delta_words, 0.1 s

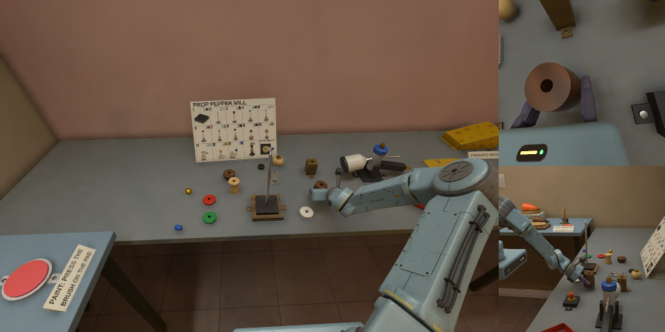R 317 697 643, -2 58 81, 100 -2 4, 54. Camera 739, 0 66 75, 100 0 0

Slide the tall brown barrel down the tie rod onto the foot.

R left 19 up 41 away 1 ccw 2 close 9
